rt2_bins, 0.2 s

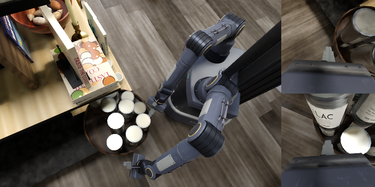R 321 322 74, 15 55 -82, 97 -26 0, 0. L 371 644 138, 56 8 -82, 15 -99 0, 0. Camera 393 640 1158, 2 -37 -93, -95 -30 10

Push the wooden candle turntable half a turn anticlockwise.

0 129 129 121 128 128 128 255 128 128 128 128 128 128 252
